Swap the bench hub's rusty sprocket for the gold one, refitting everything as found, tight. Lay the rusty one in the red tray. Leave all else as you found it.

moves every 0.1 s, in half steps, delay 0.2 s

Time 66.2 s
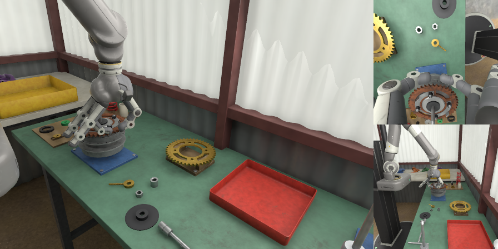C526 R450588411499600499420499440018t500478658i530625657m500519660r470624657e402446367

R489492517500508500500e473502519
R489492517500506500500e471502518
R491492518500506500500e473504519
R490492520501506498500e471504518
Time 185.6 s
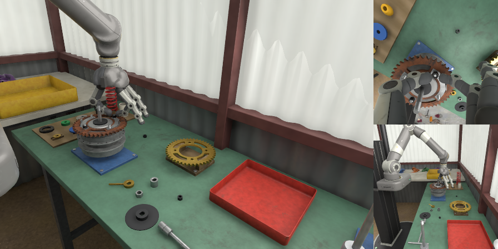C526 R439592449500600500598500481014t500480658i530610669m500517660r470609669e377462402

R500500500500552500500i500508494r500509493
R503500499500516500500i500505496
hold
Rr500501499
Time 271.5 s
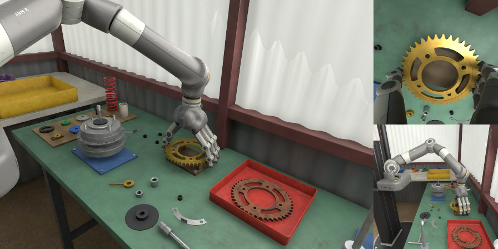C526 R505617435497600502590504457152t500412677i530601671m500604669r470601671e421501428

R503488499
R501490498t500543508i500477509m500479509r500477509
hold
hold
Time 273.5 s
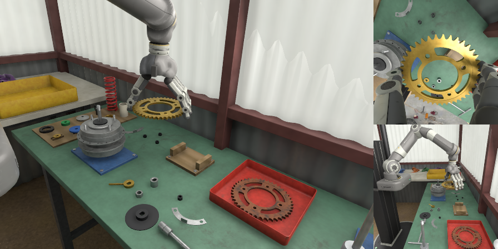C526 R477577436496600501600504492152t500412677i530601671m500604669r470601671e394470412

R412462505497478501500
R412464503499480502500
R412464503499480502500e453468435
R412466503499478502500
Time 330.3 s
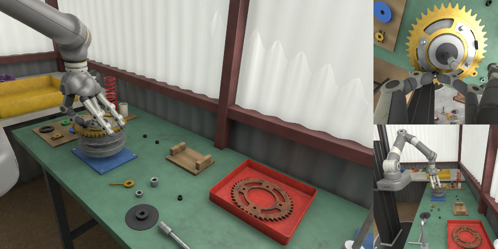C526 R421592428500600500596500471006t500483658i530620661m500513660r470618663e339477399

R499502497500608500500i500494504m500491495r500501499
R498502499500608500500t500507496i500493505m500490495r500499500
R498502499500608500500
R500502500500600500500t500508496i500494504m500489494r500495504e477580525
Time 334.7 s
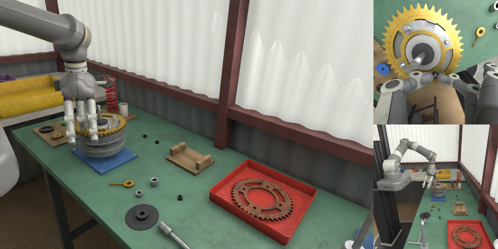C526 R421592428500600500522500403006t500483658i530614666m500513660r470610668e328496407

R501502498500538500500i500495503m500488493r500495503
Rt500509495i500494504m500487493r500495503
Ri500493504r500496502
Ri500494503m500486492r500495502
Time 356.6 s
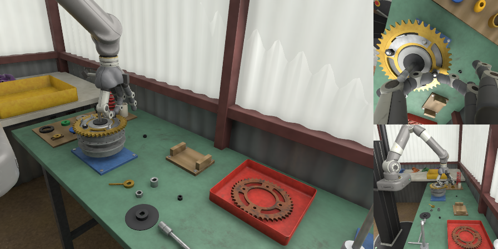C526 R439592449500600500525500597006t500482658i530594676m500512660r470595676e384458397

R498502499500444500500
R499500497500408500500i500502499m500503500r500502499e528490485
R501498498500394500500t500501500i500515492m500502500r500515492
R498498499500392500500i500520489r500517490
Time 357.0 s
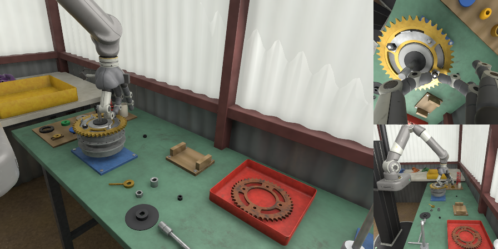C526 R439592449500600500503500600012t500480658i530594676m500515660r470596676e387458396

R498500499500392500500i500517490r500515491
R500500500500392500500i500514490r500510493e525494486
R501500498500392500500i500511491r500510492
R499500497499392502500i500509493r500508493
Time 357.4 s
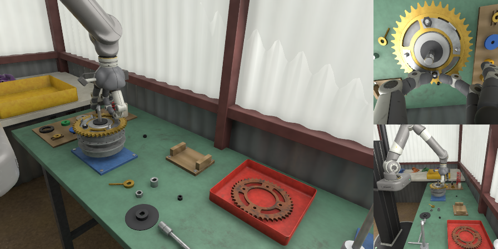C526 R438592449500600500436500577013t500480658i530610668m500517660r470610669e394455392

R501500498499394502500
R500500500500402500500r500505496e519498491
R500500500500438500500r500503497
Rr500505496
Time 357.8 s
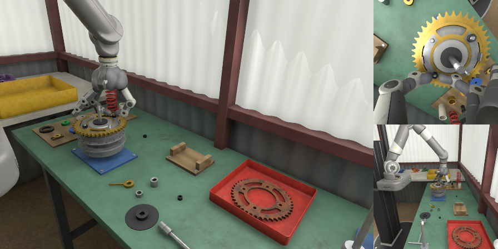C526 R438592449500600500400500494013t500480658i530624658m500517660r470618662e400454389

Rr500505496
Rr500505496
Rt500505500i500501499m500496500r500504496
Rm500495500
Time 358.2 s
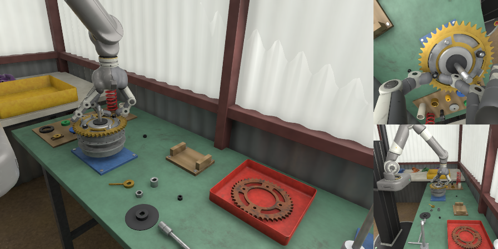C526 R438592449500600500406500467013t500480658i530624657m500517660r470621660e401454388

R500500500500502500500t500505500m500495500
R498500499500508500500t500499499m500495500
R498500499500520500500t500502498i500499501m500496498r500503497
R498502499500556500500t500503497i500495504m500495496r500501499
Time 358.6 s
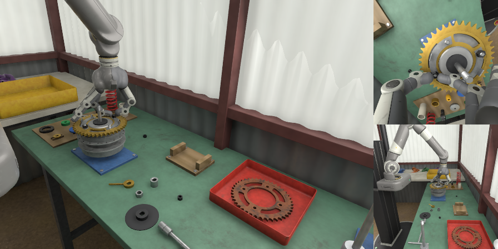C526 R439592449500600500405500468007t500483659i530625657m500514661r470621660e401454388

R500502500500592500500t500505498i500493506m500495497r500499500
R500502500500606500500i500493506r500499501e472504515
R500500500500606500500t500505498i500493505m500494497r500499500
R500502500500608500500t500506497i500493505m500493496r500500499
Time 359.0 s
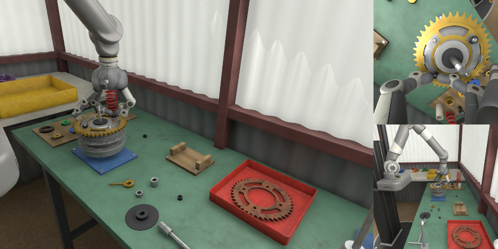C526 R439592449500600500400500509007t500483658i530621660m500513660r470619662e399454389

R500502500500608500500i500493505m500492496r500499501e469508518
R500502500500608500500i500494504r500492505
R500502500500608500500t500507497i500494504m500490495
R500502500500608500500t500507496i500494504r500497502
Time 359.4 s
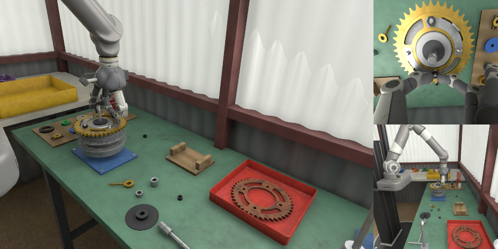C526 R439592449500600500440500580006t500483658i530613666m500513660r470617663e393456393

R500502500500600500500t500508496i500495503m500489494r500503497e463514522
R500502500500560500500i500495503m500488494r500506496
R500502500500520500500i500495502m500487493r500504497
Rt500509495i500495503r500503498
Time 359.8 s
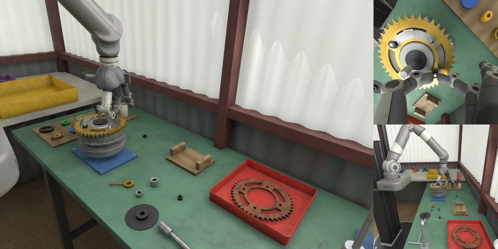C526 R439592449500600500508500600006t500483658i530607670m500513660r470607671e386458397

Ri500495502m500486492r500501499
Rt500507496m500489494r500501499
Rt500502499i500501500m500496498r500501499
R500502500500496500500t500499500i500503498m500501500
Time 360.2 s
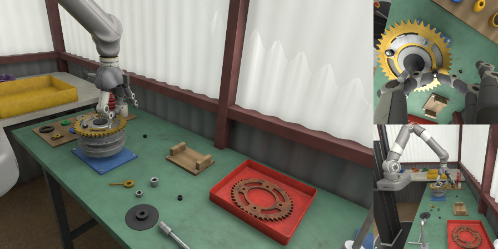C526 R439592449500600500526500596006t500483658i530600674m500513660r470608670e384459397

R500502500500490500500t500498500m500502500
R500502500500478500500t500496500i500501499m500504500r500504497
R498500499500442500500
R498498499500408500500t500498500i500504499r500507496
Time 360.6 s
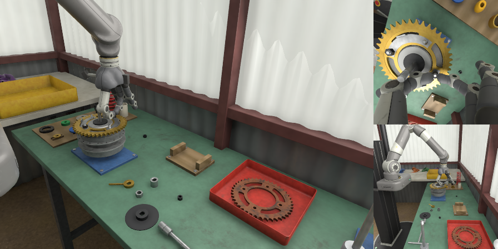C526 R439592449500600500523500597007t500483658i530600673m500513660r470604673e385458397

R500498500500394500500t500501500i500513493r500511492
R500500500500392500500t500501500i500517489r500516488e528492485
R500500500500392500500i500514490r500512491
R498500499500392500500i500511491r500511492
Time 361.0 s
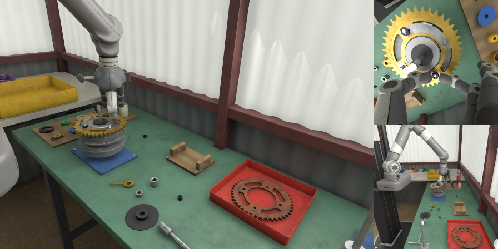C526 R439592449500600500464500593013t500480658i530607671m500517660r470606671e391456394

R499500497500392500500
R501500498500392500500i500504496r500505496e522496488
R500500500500392500500i500502498r500505496
R498500499500400500500r500505496
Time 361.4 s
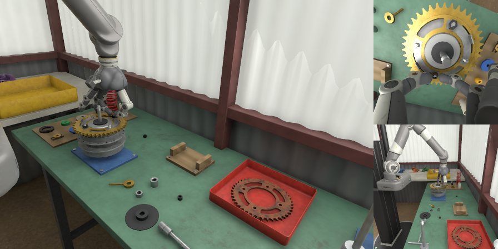C526 R438592449500600500406500535013t500481658i530622659m500517660r470617664e397455390

R501500498500440500500r500505496
Rr500505496
R500500500500498500500
Ri500501500
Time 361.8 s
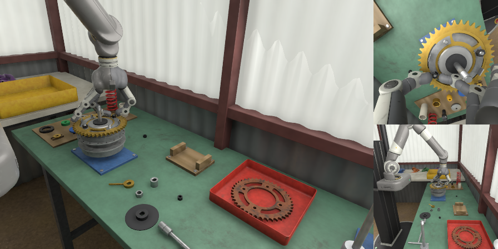C526 R439592449500600500405500468013t500481658i530624657m500517660r470621660e402454388

Rr500502498
Rt500505500m500496500r500502498
Rm500495500
R500500500500504500500t500505500m500495500
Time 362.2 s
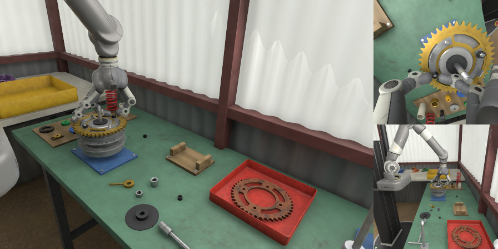C526 R439592449500600500406500467013t500481658i530625657m500517660r470623659e402454388

R498500499499510502500t500499499m500495500
R498500499499520502500t500503498i500498502m500495497r500501499
R500502500500556500500t500503497i500496503r500499501
R499502502501590498500t500505497i500496504m500496497r500498501e473504513
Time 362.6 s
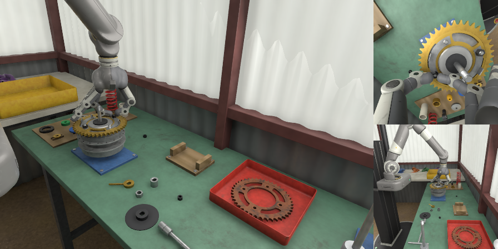C526 R438592449500600500404499472007t500482659i530625657m500512661r470622659e402454388

R499500502500604500500t500505498i500496504m500495497r500498502
R499500502500608500500i500493505m500494497r500497502
R500500500500610500500t500506497i500496503m500493497r500494505e472506516
R500500500500608500500i500498502m500492496
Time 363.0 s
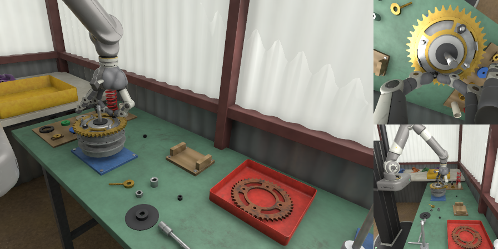C526 R439592449500600500408500539006t500483658i530621661m500513660r470620661e397455390

R500502500500608500500t500506497i500502499m500491496r500494504
R502502501500608500500t500507496i500501499m500490495r500497502e466510519
R502502501501608498500r500497502
R502502501501600498500t500508496i500499501m500489494r500495503
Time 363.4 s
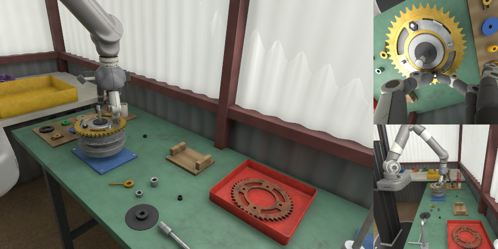C526 R439592449500600500468500595006t500483658i530615666m500513660r470613667e391456394

R500502500500560500500
R500502500500520500500t500509495i500501499m500487493r500494503
R500502500500502500500i500499501r500494504
Ri500498501m500486492r500493504
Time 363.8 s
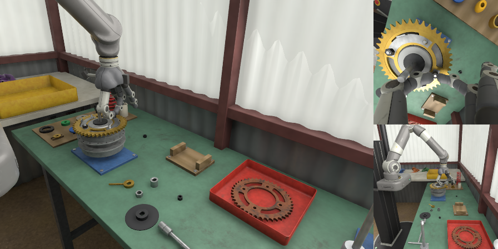C526 R439592449500600500526500597006t500483658i530612668m500513660r470608670e385458397

Rt500507496i500497502m500489494
Rt500503499i500499500m500496498r500501499
R500502500500496500500t500499500i500502499m500501500r500505497
R500502500500490500500t500498500m500502500
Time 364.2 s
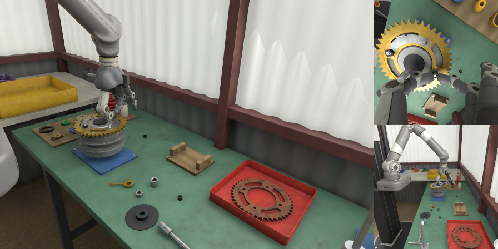C526 R439592449500600500526500597006t500483658i530609669m500513660r470601674e385458397

R500502500500478500500t500496500m500504500
R500500500500444500500m500503500
R498500499500408500500t500498500i500501499m500502500r500503498e525490486
R498498499500394500500t500500499i500506495m500501500r500510493
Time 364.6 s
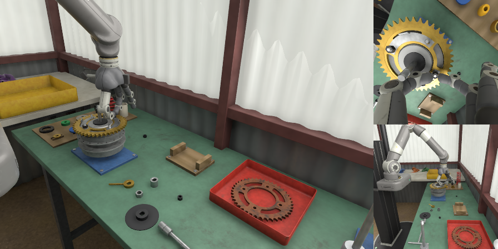C526 R439592449500600500512500599011t500481658i530612668m500515660r470606671e386458397

R498498499500392500500t500501500i500509492r500514490
R500500500500392500500t500501500i500511491r500513491
R501500498500392500500i500508494r500509493e525496486
R501500498500392500500r500505496
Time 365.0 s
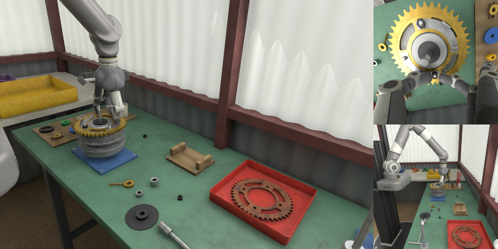C526 R438592449500600500445500583013t500480658i530612667m500517660r470614665e393456393

R498500499500392500500i500505496r500502498
R501500498500394500500i500505495r500505496
R501500498500400500500
R500500500500438500500i500504496r500502498
